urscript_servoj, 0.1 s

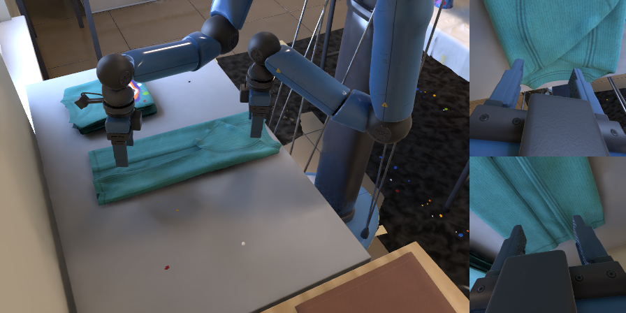R joints -22 25 80 -1 -100 -133, 569 -23 71, 9 2 -100, 42 91 6, 67. L joints -56 -16 129 -3 -110 30, 232 16 63, 7 0 -100, -41 -91 -3, 65. Torso joints 654. Base. Camera 663 793 832, -31 -64 -71, -90 43 0
servoj([-0.3809, 0.4432, 1.3935, -0.0135, -1.7451, -2.3289]) # right
rq_move(72) # right
servoj([-0.9735, -0.2839, 2.2453, -0.0601, -1.9218, 0.5244]) # left
rq_move(79) # left
set_torso([0.654])
set_base([0.000, 0.000, 0.0000])

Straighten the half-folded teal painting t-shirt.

servoj([-0.4110, 0.2925, 1.6437, -0.0362, -1.8249, -2.1452]) # right
rq_move(80) # right
servoj([-0.9738, -0.3123, 2.2810, -0.0747, -1.9223, 0.3782]) # left
rq_move(85) # left
